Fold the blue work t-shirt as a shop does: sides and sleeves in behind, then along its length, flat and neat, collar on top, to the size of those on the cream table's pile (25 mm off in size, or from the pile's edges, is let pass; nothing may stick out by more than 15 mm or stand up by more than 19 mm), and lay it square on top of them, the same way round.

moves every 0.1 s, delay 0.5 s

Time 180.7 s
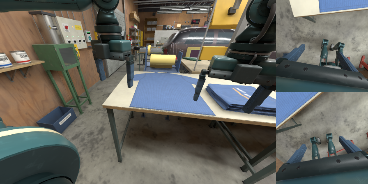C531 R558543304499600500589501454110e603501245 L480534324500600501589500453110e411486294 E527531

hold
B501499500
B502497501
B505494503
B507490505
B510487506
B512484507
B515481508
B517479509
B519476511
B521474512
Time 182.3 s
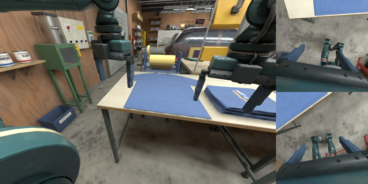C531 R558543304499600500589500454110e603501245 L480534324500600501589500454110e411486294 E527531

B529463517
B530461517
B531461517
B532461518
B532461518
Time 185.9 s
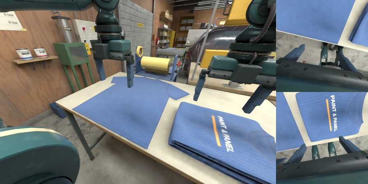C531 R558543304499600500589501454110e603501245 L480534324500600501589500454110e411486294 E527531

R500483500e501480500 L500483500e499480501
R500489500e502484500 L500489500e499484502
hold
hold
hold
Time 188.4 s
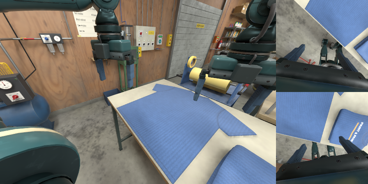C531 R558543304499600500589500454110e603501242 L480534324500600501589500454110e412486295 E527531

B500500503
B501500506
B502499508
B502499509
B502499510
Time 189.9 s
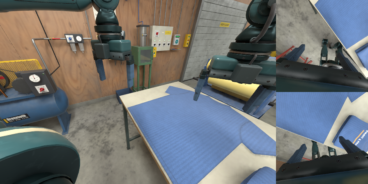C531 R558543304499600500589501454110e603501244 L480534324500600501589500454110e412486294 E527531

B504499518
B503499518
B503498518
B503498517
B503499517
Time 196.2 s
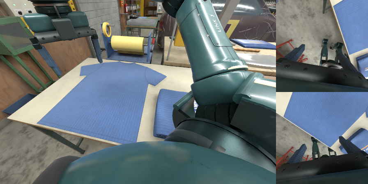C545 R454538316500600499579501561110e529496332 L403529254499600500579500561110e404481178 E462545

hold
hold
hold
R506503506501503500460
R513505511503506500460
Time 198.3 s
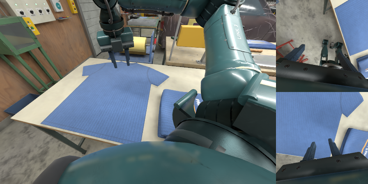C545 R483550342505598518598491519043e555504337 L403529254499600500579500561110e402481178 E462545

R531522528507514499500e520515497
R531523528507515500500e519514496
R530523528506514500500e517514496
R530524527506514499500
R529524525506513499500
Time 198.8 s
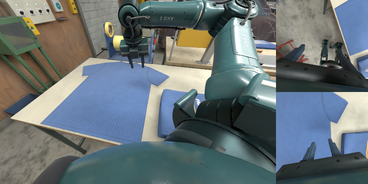C545 R500560357512595527599490491043e569511336 L403529254499600501579500561110e402481178 E462545

R528524525506513500500
R528524524506513500500
R526523523506512499500
R524521521505511499500
R523520521505510500500
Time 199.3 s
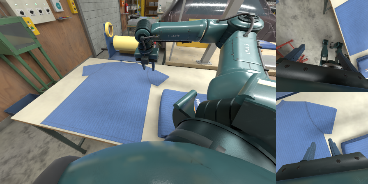C545 R517573372522592534593491464043e578520334 L403529254499600500579500561110e402481178 E462545

R521519519505509500500e505513499
R520518517504509500500e503514500
R518516516503508500500
R514513514503507500500
R508508508
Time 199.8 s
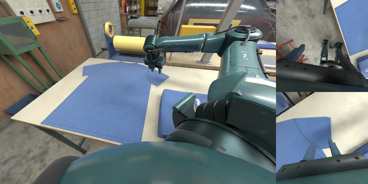C545 R532586384531588537582495443043e583526333 L403529254499600500579500561110e402481178 E462545

hold
hold
hold
hold
hold
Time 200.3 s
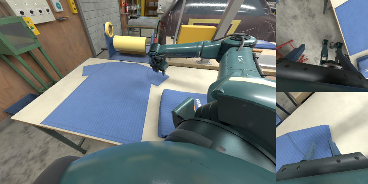C545 R542595393536585537572500430043e584531333 L403529254499600500579500561110e402481178 E462545

L499500499
L497500497501499500500
L494499495502498500500
L491499492502497499500e501504489
L488499489503496499500e502505485
L485499486504495499500e501508481
L483500483505494499500e499512478
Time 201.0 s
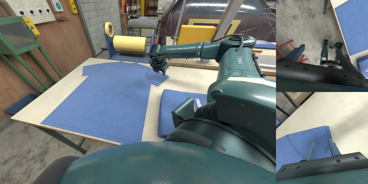C545 R542595394537585537571500430043e584532333 L403529253499600501579500561110e402481178 E462545

L482502482505494498500e499515476
L482504480506494497500e499518475
L482506479506495496500e498522474
L483509479507495496500e497526474
L484513481507496495500e496529476
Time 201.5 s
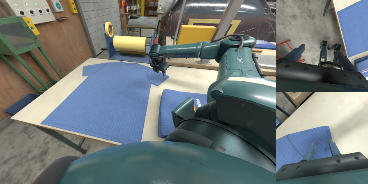C545 R542595394537585537571500430043e584532333 L397528248501600507574495567110e402484171 E462545

L486516484507497494500e494533478
L489519487507498493500e493535482
L492523492507500493500e491539485
L495525497507502493500
L499526504507505493500e486542496
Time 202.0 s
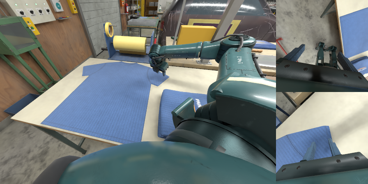C545 R542596394537585537571500430043e584532333 L387532237506598519566482572110e401496157 E462545

L503525510507507493500e484540503
L508525516506509494500e483537509
L512524521505512495500e480536515
L516522526504514497500
L519518529504515498500e479527528
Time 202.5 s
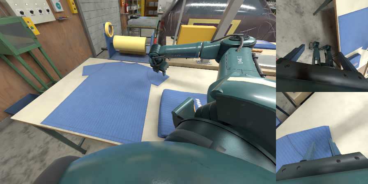C545 R542595394537585537571500430043e584532333 L382541232517593531562465570110e396515148 E462545

Re499497499 L523516531503516499500e480521532
L525513531502517502500e480513535
L526510530501518504500e482507537
L526508528500518506500e484501538
Re500502500 L526507526499518507500e486495539
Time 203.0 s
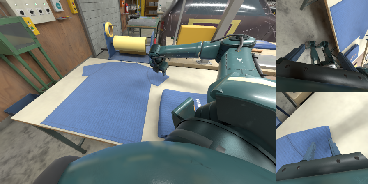C545 R542595394537585537571500430043e584532333 L388555243535587536571451550110e386535155 E462545

L525506523499517509500e488489538
R501500500e501502499 L523505519498516510500e492486536
R500499500501500500500 L521504515498516511500e495482535
L517504513497514511500e497479532
L514504511497513512500e499478529
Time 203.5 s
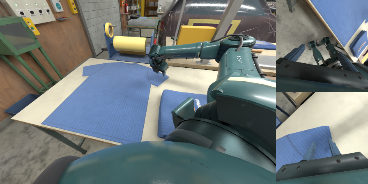C545 R542596394537585537571500430043e584532333 L402562259540588525586455523110e377543174 E462545

L511504508497512512500e501477525
L508503506497510511500e503478522
L506502505497508511500e504477519
L503502504498507510500e505480516
L502501502498506509500e504484512
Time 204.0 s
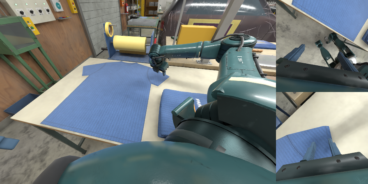C545 R542595394537585538571500430043e584532333 L413564268527596510596473499110e373534194 E462545

L500501501498505507500e504487510
L500501501498503506500
L500500501499502504500e503492506
hold
L500500500500501501500
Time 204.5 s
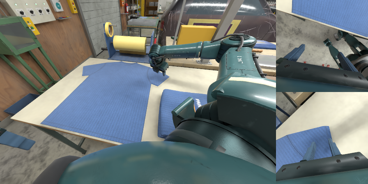C545 R542595394537585538571500430043e584531333 L416566271508600503598492483110e374522205 E462545

hold
hold
hold
L508502502500500500460
L517504504499500500460
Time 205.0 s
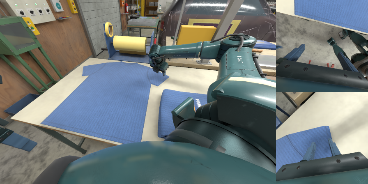C545 R542595394537585538571500430043e584531333 L416566271500600500598500479110e376517209 E462545

L524506505499500500460
L527507505499500500460
L530507505499500500460e508494525
L533508506499500500463e511492528
L535510507
L537511507499500500500
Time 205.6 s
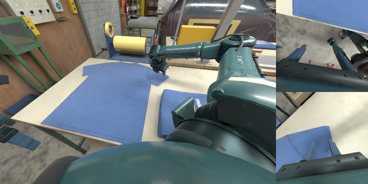C545 R542595394537585538571500430043e584531333 L420567272500600500598500478097e377517212 E462545

L538512507
L539514508499500500500
L540516508
L541517508499500500500
L541518508e529502536
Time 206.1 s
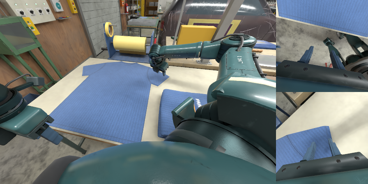C545 R542595394537585538571500430043e584531333 L436571275499600497598500478052e382513226 E462545

L539519508499500500500e530503533
L538520507e531507531
L538521507499500500500e532510530
L535521507e531511526
L534520506e529511522
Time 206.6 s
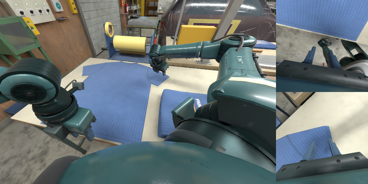C545 R542595394537585538571500430043e584531333 L458579279499600495598500479042e393514246 E462545

L531519506499500500500e528511519
L528517506
L525515505
L520513504
L512508502
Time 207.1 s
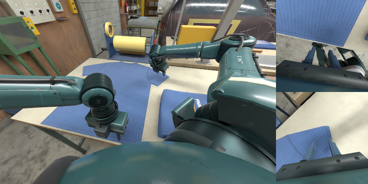C545 R542595394537585538571500430043e584531333 L478590283498600493598500479042e410518263 E462545

hold
hold
hold
R501503499 L500502500
R501507499 L500504500
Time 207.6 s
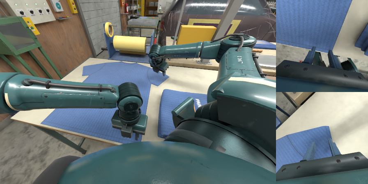C545 R542595394537585538571500430043e584531333 L492599286498600492598500479042e424524271 E462545

R502510499 L500506499
R502511499 L500507499
R502512498 L499508499499500500500
R501512498 L499508499
R501511498 L500507499
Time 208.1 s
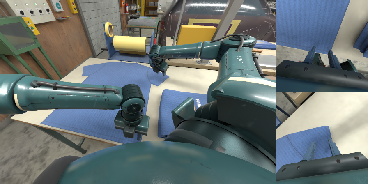C545 R542596394537585538571500430043e584531333 L493600286498600492598500479042e425524272 E462545

R501508499 L500505499
R501505499499500500500
L500501500500500499500
hold
hold
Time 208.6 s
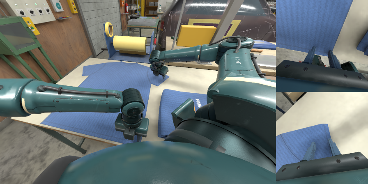C545 R543602393537585538571500430043e584533333 L493604285498600491598500479042e425526272 E462545

hold
R500501501 L500501500
R501502501 L500502500
R501503501 L500503500
R501503501 L500503499
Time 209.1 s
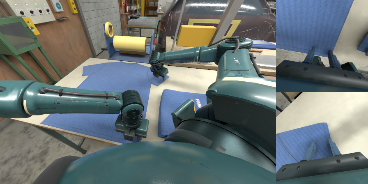C545 R544604393537585537571500430043e584533334 L493605285499600491598499479042e425527272 E462545

R501503502 L500503499
R502503502
R502503501
hold
R501504501
hold
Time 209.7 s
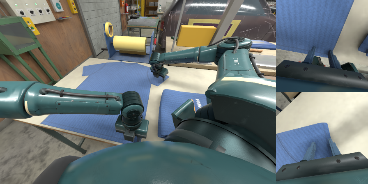C545 R544605393537585537571500430043e583534334 L493606285499600491598499479042e425528272 E462545

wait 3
R501503501500500500494 L499503500499500500495
R500503502 L498502500
R499503502500501500490 L497503500500500500492
R499504502 L497503500
R499504502499500500495 L497502500499500500496
R499504503 L496503501
R499504503500500500495 L496503501499500500495
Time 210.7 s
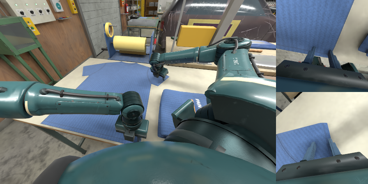C545 R544605394537585538571500430041e583534334 L493606285499600492598500479039e425528272 E462545

R499504502 L496503501
R499504502500500500495 L497503500500500500495
R498504503 L496503500
R498504503499500500495 L497503500500500500494
L496503501
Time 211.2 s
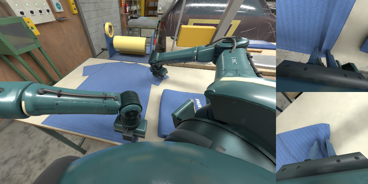C545 R543605395538585537571500430026e582533335 L492606286499600491598499479027e424528272 E462545

R499504502499500500494 L497503501499500500494
R499504502500500500494 L496503500499500500494
R499504502 L497502500
R499504502 L497503500
hold
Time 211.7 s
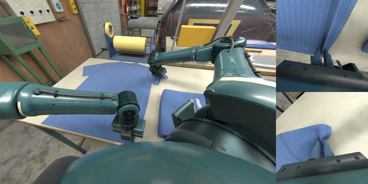C545 R542605396538585538571500430012e580533336 L490606286499600492598499479011e423527271 E462545

L498503500499500501490
hold
hold
R500500501499500500500 L499501500
R500495501498499500500 L499499500500501500500
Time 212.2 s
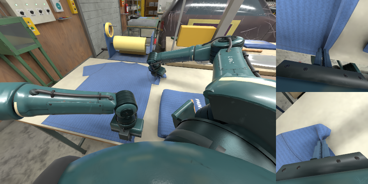C545 R541605397538584538571500430004e579533337 L489606286499600492598499479005e421528271 E462545

R500490501498499500500 L499498500500501499500
R499486500498499499500 L499496500499500498500
R497485501498499498500 L498495500499500498500
R496484502498499498500 L498494501499500498500
R495483502498498498500 L498494500500500497500
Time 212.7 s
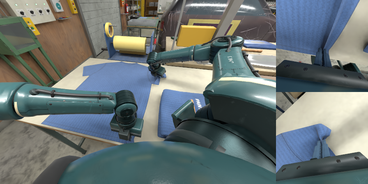C545 R541605397538585537571499430004e579533337 L489606286499600491598499479004e421528271 E462545

R494482501498497498500 L498494501500500497500
R491482502498497497500 L497494501499500497500
R489481503498496497500 L497493500499500497500
R488482503498495497500 L496493501499500496500
R487482503498494497500 L495493501499500496500
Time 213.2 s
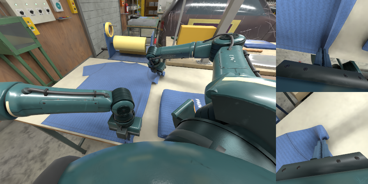C545 R540598398539585535572495431004e578531337 L488603286502599490598496478004e419527270 E462545

R484482503498494497500 L494494501499500497500
R482482504498493497500 L494494501499500497500
R481484504498492497500 L494495501499500496500
R480485504498492497500 L494495501499500496500
R478486505498491497500 L493495502499500496500
